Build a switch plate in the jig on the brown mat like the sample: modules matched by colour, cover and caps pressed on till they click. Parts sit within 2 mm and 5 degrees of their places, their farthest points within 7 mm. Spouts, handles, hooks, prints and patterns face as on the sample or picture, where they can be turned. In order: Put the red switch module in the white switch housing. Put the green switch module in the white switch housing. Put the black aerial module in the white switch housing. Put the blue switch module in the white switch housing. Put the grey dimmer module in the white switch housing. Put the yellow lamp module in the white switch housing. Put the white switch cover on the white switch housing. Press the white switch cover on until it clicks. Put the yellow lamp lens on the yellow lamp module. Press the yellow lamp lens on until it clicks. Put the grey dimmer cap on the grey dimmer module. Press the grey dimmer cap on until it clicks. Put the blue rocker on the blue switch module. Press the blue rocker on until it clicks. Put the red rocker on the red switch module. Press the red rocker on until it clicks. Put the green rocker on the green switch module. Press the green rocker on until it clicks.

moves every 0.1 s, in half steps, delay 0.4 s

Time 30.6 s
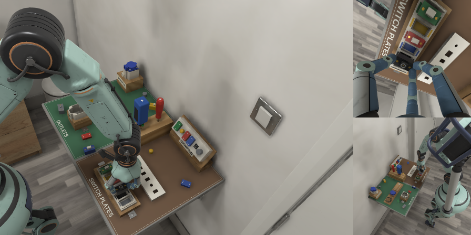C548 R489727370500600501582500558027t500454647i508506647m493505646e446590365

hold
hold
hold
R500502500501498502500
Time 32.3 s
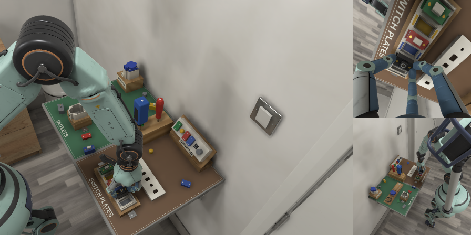C548 R489731370498600500580501560027t500454647i507506646m493505646e449593366

Rt500505499i503496499m496497501
R500500500t500507499i502495499m496496501
Rt500508499i502494499m497496500
hold
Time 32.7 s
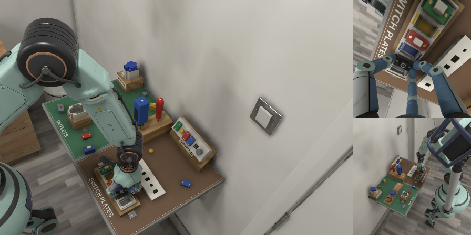C548 R489733370498600500580501560029t500453647i509506647m492506647e450594366

hold
Rt500481500i508505500m494503501
Rt500470497i510506499m492505501
Rt500466494m490507501
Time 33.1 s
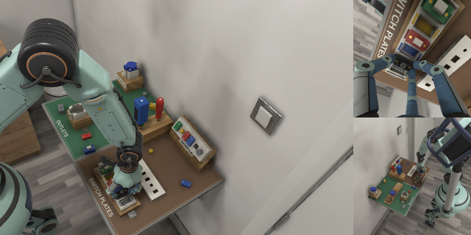C548 R489733370498600500580501560030t500453646i510505647m490505647e450594366

Rt500491498i504503500m491506500
Rt500509502i498499501m495504500
Rt500516504i496498501m501500501
Rt500512502m508495500
Rm510494501
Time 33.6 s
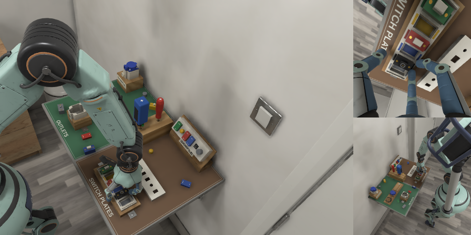C548 R489733370498600500580501560062t500424643i518510646m483510648e450594366

Rm510494501
Rm510493499
Rm508494498
Rm504496497
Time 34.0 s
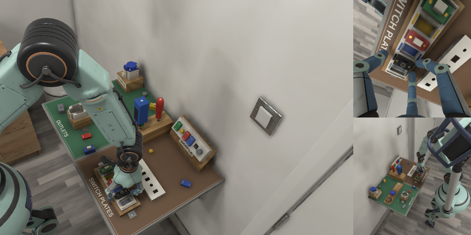C548 R489733370498600500580501560052t500438646i515509647m482511648e450594366

Rm496500498
R497500499m489504500
R497488499m489504499
R497476504m489504499
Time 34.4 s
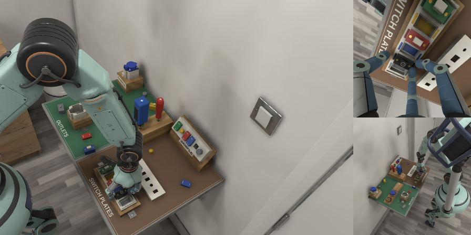C548 R489733370498600500580501560041t500440646i515509647m492504649e450594366

R489470514500502500500m496503499
R477470530m502501500
R460476552500504500500
R445484569500506500500m504499500
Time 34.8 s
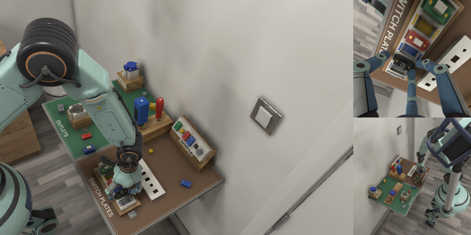C548 R489732370498600500580501560046t500440646i515509647m485507648e450593366

R438492577500508500500
R438496580500508500500
R438498580500508500500
R438500580502506499500
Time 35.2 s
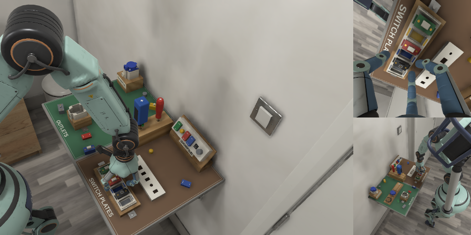C548 R484726377498600500581501558048t500440646i515509647m483509647e443588369

R438504580502506499500
R439508579500508500500
R448514565500506500500
R458518553503504501500
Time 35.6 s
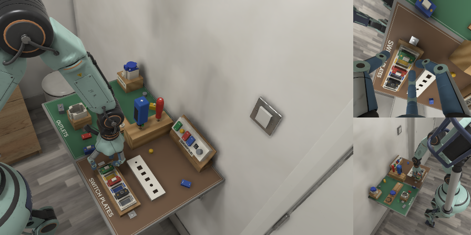C548 R469725396499600500585501553047t500440646i515509647m485509647e434585379

R473520534503504501500
R487516518
R494510505
hold
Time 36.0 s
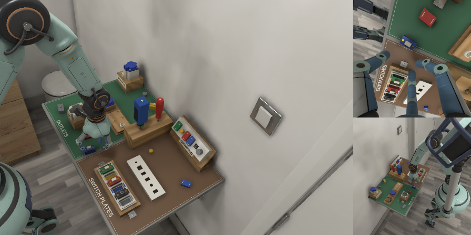C548 R456727412500600499587500549047t500440646i515509647m485509647e430586388

hold
hold
hold
R502512499
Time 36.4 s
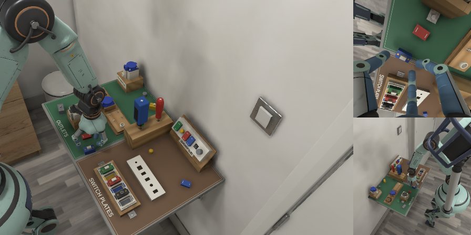C548 R454730416500600500588500548047t500440646i515509647m485509647e430588390

R501524497
R499530498
R498528501
R500522500
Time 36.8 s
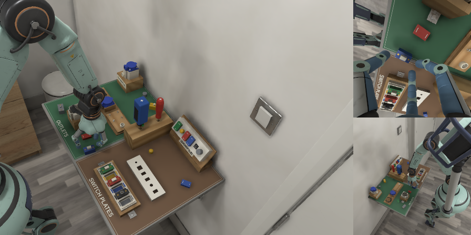C548 R454731416500600500588500548047t500440646i515509647m485509647e431588390

R500514500
R500506500
hold
hold
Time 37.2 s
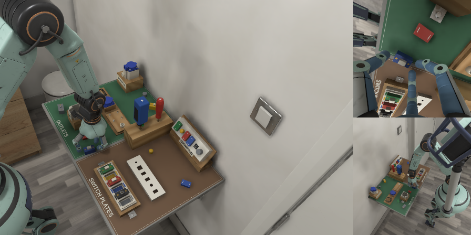C548 R454737415500600500588500548047t500440646i515509647m485509647e434592394

Rt500515500i494496500m507496500
hold
Rm506497500
hold
Rt500505500i497498499m503498499
